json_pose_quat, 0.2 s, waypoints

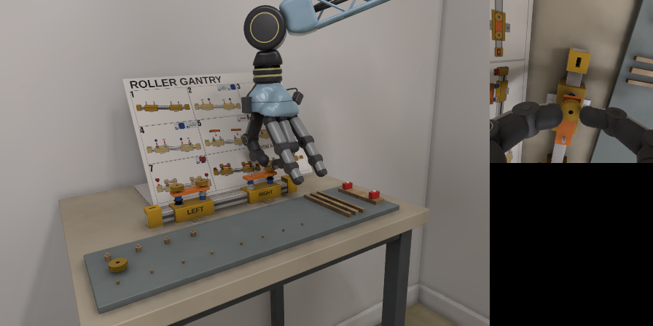R 700 -474 69, 0 1 -100, -74 68 0, 17, tips 0 -21 158, 30 115 165, 0 19 160, -30 111 168. Camera 618 261 272, 18 -95 -26, -98 -17 -5
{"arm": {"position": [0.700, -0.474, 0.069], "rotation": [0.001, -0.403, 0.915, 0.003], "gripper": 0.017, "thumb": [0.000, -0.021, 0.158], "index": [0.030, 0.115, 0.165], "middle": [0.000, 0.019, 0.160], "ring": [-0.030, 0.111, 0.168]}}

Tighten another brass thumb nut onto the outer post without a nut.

{"arm": {"rotation": [0.000, -0.206, 0.979, 0.007], "gripper": 0.002, "thumb": [0.000, -0.004, 0.147], "index": [0.030, 0.108, 0.170], "middle": [0.000, -0.009, 0.142], "ring": [-0.030, 0.110, 0.169]}}
